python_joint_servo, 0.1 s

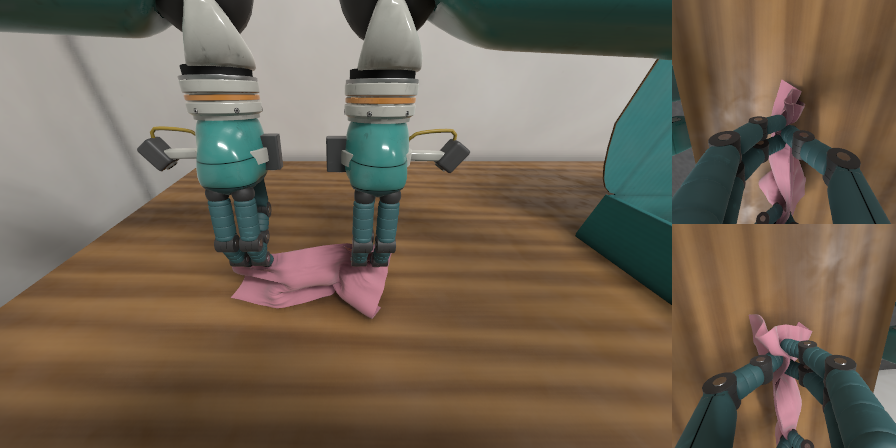R joints 75 34 -66 99 78 -94 -102, 399 -38 871, -8 0 -100, -100 0 8, 0, tips 0 -8 145, 12 4 147, -12 4 147. L joints 75 44 -68 105 -98 90 75, 398 94 873, -9 0 -100, 100 0 -9, 0, tips 0 6 146, 12 -6 147, -12 -5 147. Torso joints 482. Base. Head 0 35. Camera 196 0 1055, 82 0 -57, 0 -100 0
right.servo_j([1.307, 0.589, -1.146, 1.733, 1.367, -1.640, -1.778])
right.gripper.move(0.000)
right.move_thumb(0.000, -0.008, 0.145)
right.move_index(0.012, 0.004, 0.147)
right.move_middle(-0.012, 0.004, 0.147)
left.servo_j([1.310, 0.767, -1.192, 1.828, -1.707, 1.571, 1.300])
left.gripper.move(0.000)
left.move_thumb(0.000, 0.006, 0.146)
left.move_index(0.012, -0.006, 0.147)
left.move_middle(-0.012, -0.005, 0.147)
torso.move(0.482)
base.move(0.000, 0.000, 0.000)
head.move(-0.002, 0.611)

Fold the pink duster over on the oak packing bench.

right.servo_j([1.301, 0.570, -1.146, 1.646, 1.384, -1.625, -1.848])
right.move_thumb(0.000, 0.016, 0.131)
right.move_index(0.012, -0.016, 0.136)
right.move_middle(-0.012, -0.016, 0.136)
left.servo_j([1.306, 0.738, -1.198, 1.733, -1.689, 1.567, 1.233])
left.move_thumb(0.000, -0.020, 0.131)
left.move_index(0.012, 0.013, 0.136)
left.move_middle(-0.012, 0.017, 0.136)
